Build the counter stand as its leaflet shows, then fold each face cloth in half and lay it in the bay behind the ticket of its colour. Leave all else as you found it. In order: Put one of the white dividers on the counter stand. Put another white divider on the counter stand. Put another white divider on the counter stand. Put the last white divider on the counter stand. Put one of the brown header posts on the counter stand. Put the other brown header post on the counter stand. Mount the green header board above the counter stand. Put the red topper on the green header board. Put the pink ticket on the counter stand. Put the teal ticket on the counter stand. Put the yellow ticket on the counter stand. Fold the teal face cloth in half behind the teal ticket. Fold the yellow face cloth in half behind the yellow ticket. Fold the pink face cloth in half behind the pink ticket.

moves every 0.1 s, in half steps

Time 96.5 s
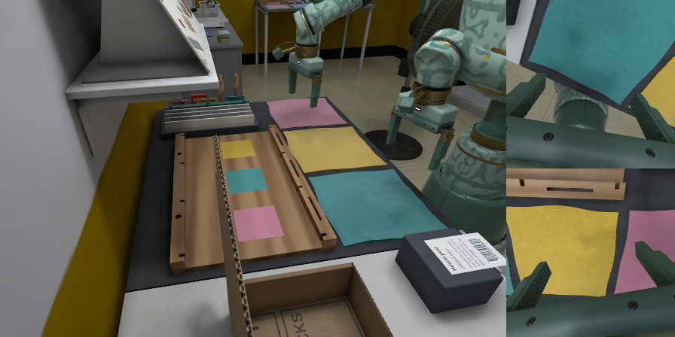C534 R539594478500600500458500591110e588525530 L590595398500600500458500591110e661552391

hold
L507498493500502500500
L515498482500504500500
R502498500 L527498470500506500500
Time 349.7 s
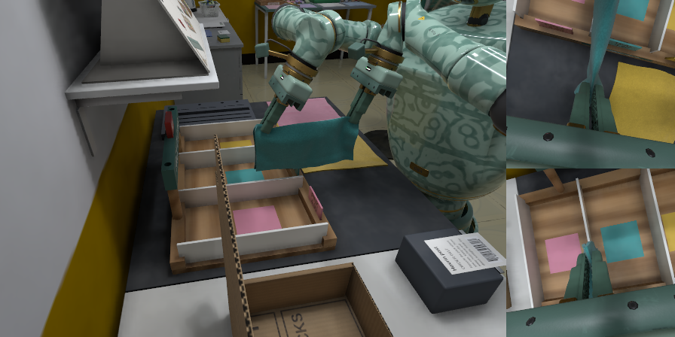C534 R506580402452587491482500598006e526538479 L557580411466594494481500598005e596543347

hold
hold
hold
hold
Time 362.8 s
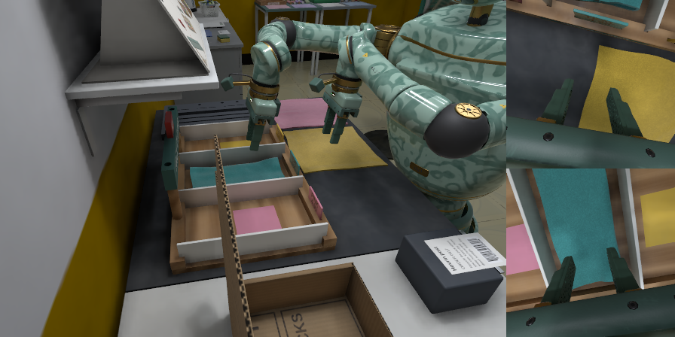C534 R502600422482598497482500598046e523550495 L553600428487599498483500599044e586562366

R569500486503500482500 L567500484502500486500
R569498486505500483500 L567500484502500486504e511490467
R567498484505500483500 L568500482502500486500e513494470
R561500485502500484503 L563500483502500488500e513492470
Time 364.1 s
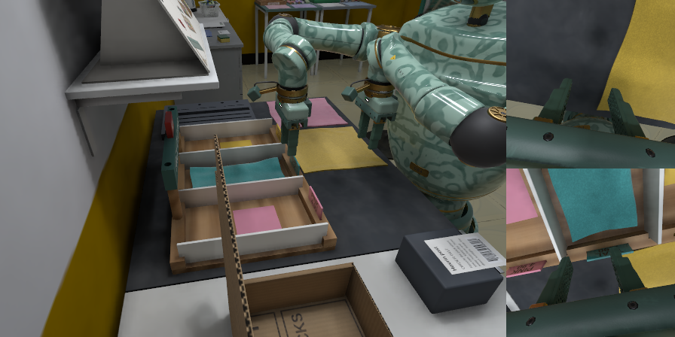C534 R522600417500600500482500598049e523546489 L574600423500600500483500599048e590559354

B489490500
B482483500
B475476500
B470471500
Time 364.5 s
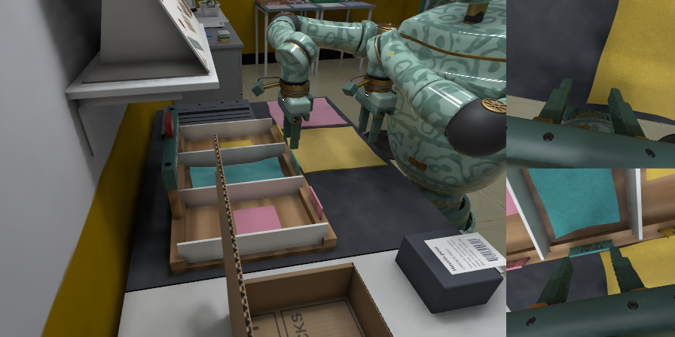C534 R525600427500600500482500598049e526546499 L576600433500600500483500599048e593559364

L502498502 B466468500
B464467500
B464466501
B466468500
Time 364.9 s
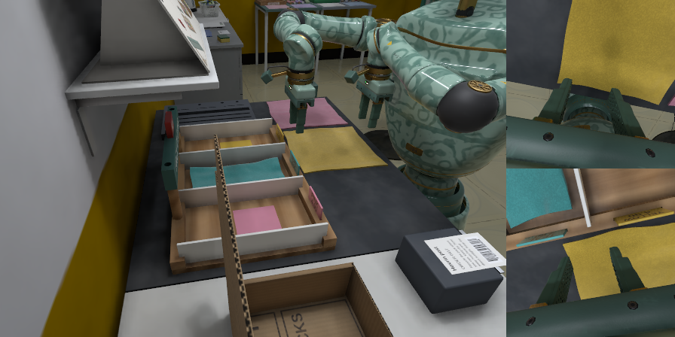C534 R532600447500600500482500598049e532546519 L583600453499600500483500599048e600559385

B470471500
B475476500
B481482500
B489489500
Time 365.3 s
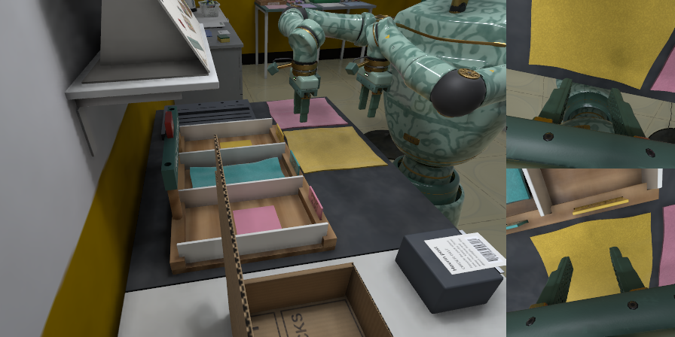C534 R536600462500600500482500598049e536546534 L587600469499600500483500599048e604559399

R500500498
hold
hold
hold
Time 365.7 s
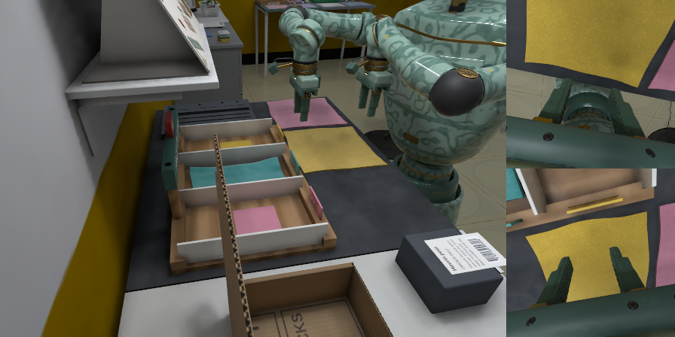C534 R536601463500600500482500598049e537546536 L587600469500600500483500599048e604559401

hold
hold
R501506496 L500506498
R501514494 L503514496
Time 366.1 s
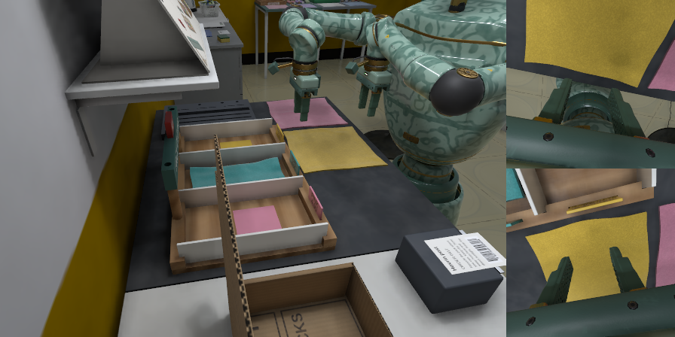C534 R536601463500600500482500598049e537547535 L587601469499600500483500599048e604559401

R502524490 L503526492
R500532488 L502534490
R500538488 L502538490
R500540488 L503540492e509542493
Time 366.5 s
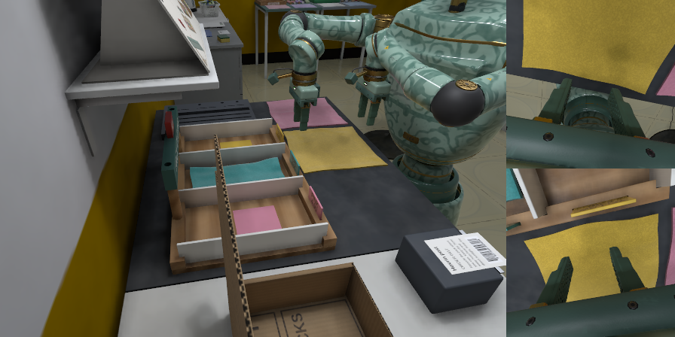C534 R536608461500600500482500598049e536551533 L587608467500600500483500599048e606565399

R502540490 L503540494e509544495
R501540492 L501542494e509540497
R501542496 L501542496e508538499
R502542498 L502540498e510538502
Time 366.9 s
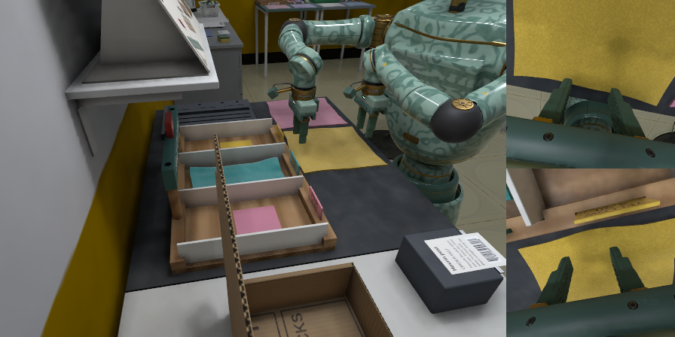C534 R536618459500600501482499598049e536557531 L588618466500600500483500599048e608575398

R502538500 L502538500500500500500e510536502
R502536500 L502536500e510534503
R500528500 L500528500
R500518500 L500520500
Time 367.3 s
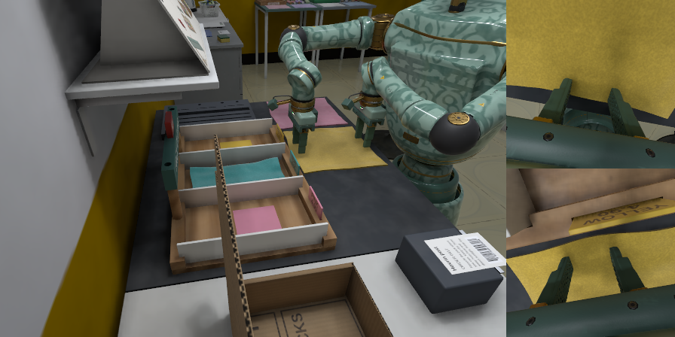C534 R536626459500600500482500598049e536562530 L588626466500600500483500599048e610582398

R502510500
hold
hold
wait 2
R502498502
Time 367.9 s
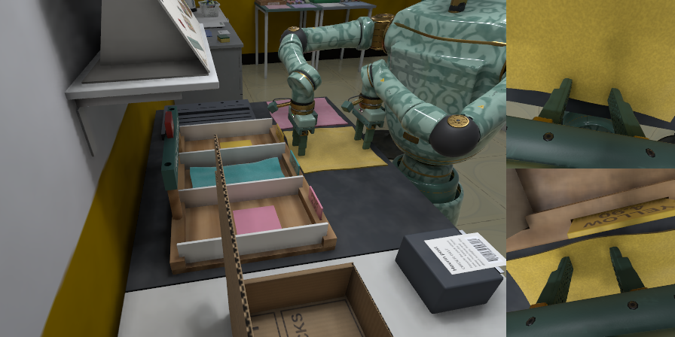C534 R536627459500600500482500598049e537563530 L588627466500600500483500599048e610583398

R502498502500502500500
R500498502
hold
hold
hold
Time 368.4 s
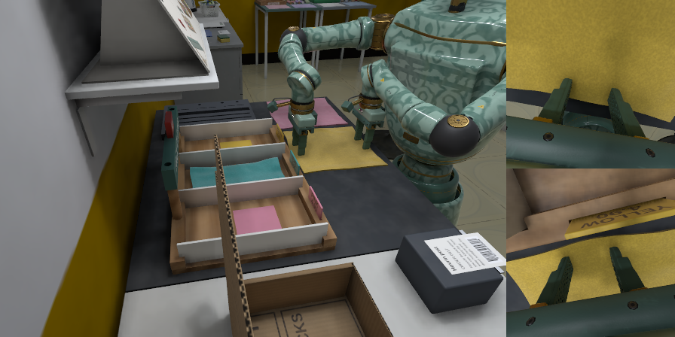C534 R536627459500600500483500599049e536563530 L588627466500600500483500599048e610583398

R502500500 L502502500
R502502500
R502504500 L502504500
R500504500 L500504502
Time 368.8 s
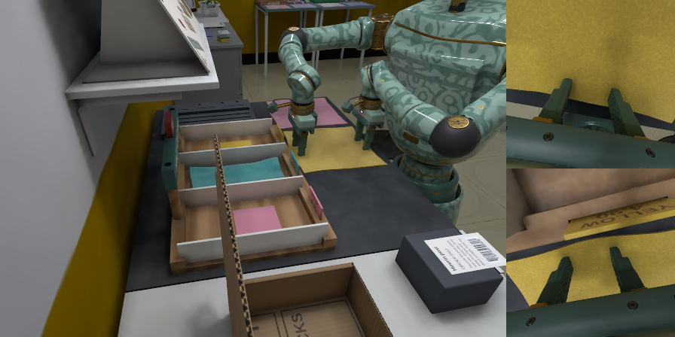C534 R536628459500600500483500599049e536563530 L588628466500600500483500599048e610583398

R500504500 L500504502
R502506500 L500504500
R502506500 L500504500
R502506500
L500504500
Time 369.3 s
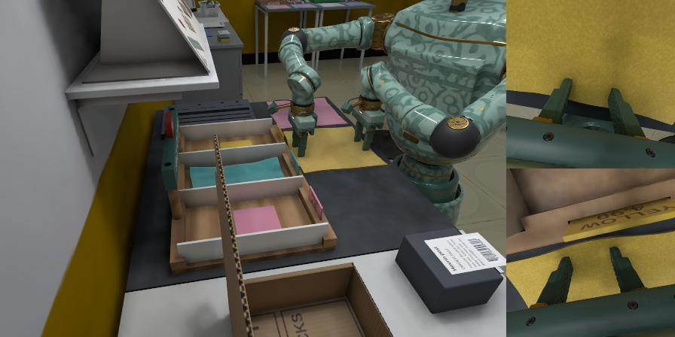C534 R536628459500600500483500599049e537564530 L588628466500600500483500599048e610584399

hold
R502506500500500500495 L500504500500500500496
hold
hold
hold
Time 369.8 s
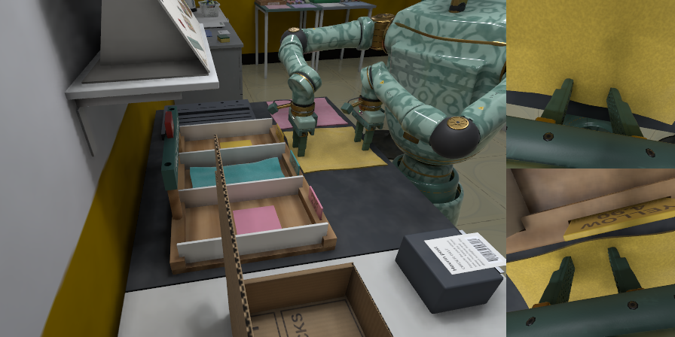C534 R536628459499600500483500599045e537564530 L588628466500600500483500598045e610584399

R500504502500500498494 L502502500500500500494
hold
R500506502 L500504500
hold
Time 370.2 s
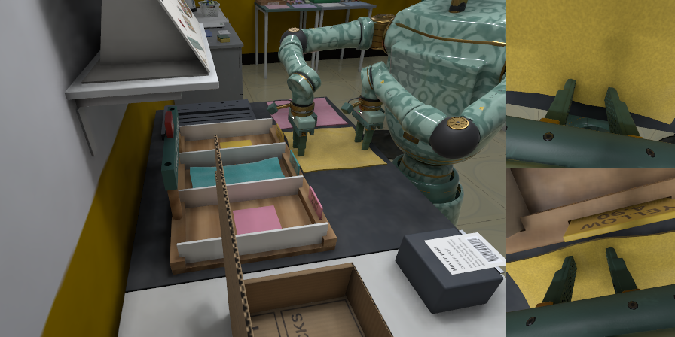C534 R536628459500600500483500599039e537564530 L588628466500600500483500598039e611584399

R500504500500500500494 L502504500500500500494
hold
R500506502
hold
R500504502500500500495 L500504500500500498495
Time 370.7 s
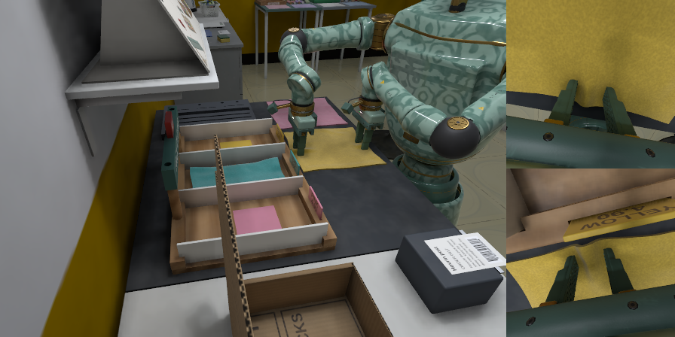C534 R536628459500600500483500599030e537564531 L588628466500600500483500598030e611584399

hold
R500506500
hold
R500506500502500500494 L500504500500500500494
hold
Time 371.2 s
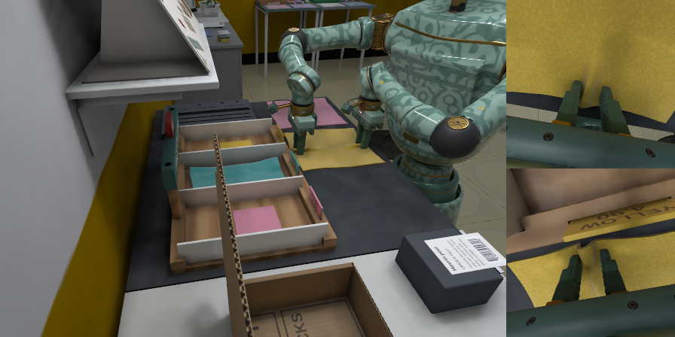C534 R536628459500600500483500599025e537564530 L588628466500600500483500598025e611584399

R500504502500500500500
hold
R500506500500500500495 L502504500500500500494
hold
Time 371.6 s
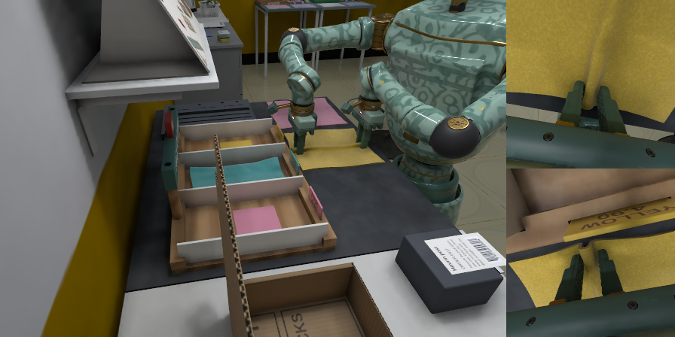C534 R536628459500600500483500598020e537564530 L588628466500600500483500598019e611584399

hold
hold
R500506502500500500494 L502506500500500500495
hold
L502504500
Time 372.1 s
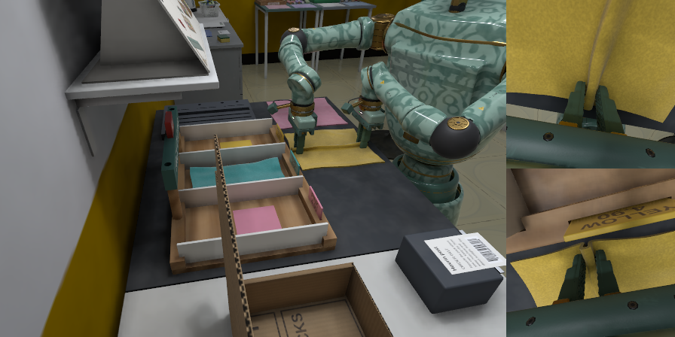C534 R536628459500600500483500598015e537564530 L588628466500600500482500598015e611584398

hold
R502504502500500500494 L502504500500500500494
hold
R500506500
hold
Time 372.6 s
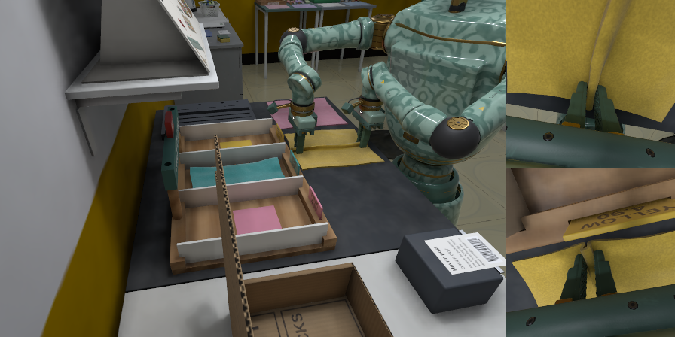C534 R536628459500600499483500598012e536564531 L588628466499600500482500598012e611584398

R500506500502500500495 L500506500500500498495
hold
R500504502500500500495 L502504500500500500495
R500506502500500500495 L502504500500500500495
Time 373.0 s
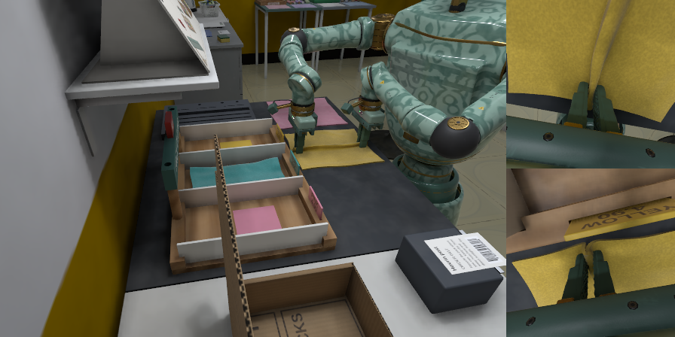C534 R536628459500600500483500598009e537564530 L588628466500600500482499598009e611584398

hold
hold
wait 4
R500498500 L502498500
R500490500 L502490500
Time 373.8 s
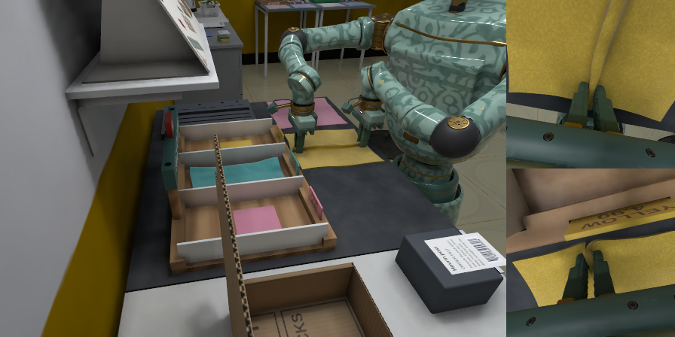C534 R536628459500600500483500598009e537563530 L588628466500600500482499598009e610584398

R500480502 L502480500
R502470502 L502470500498500500500
R502466500500500498500 L502466500
R500464500 L500464500
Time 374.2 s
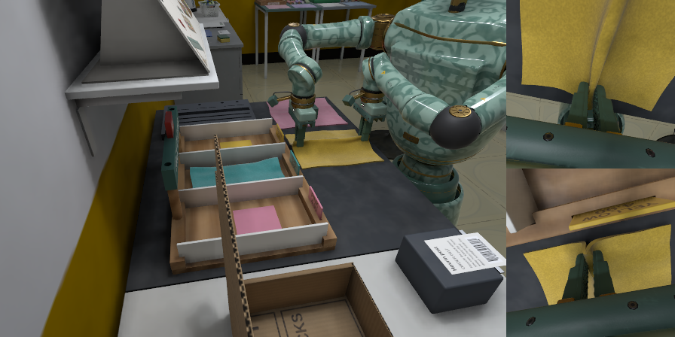C534 R536622459500600500483500598009e536560531 L588621466500600500482500598009e608577398

R500462500500500502500 L500462500500502500500e492472499
R500462500499500504500 L500462500500502502500e494472501
R500462500499500506500 L500462500499500504500e494468499
R498462500498500510500 L500462500499500506500e494468499
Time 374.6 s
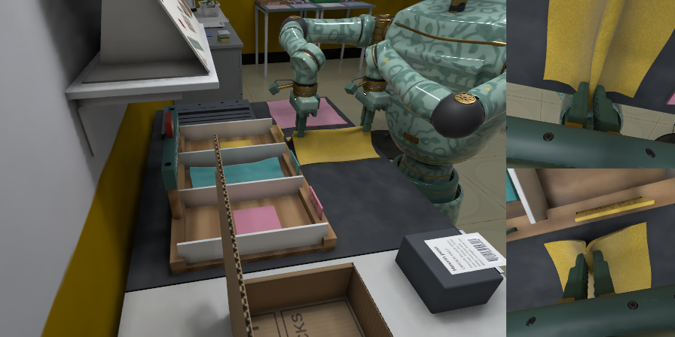C534 R536613459496600499482500598009e536555531 L587613466498600499483500599009e607571398

R498464500498500512500 L500462500499500508500e496468499
R500462498498500512500 L498462498499500508500
R500462498498500512500 L498464498499500506500
R500464498498500510500 L498464498499500506500
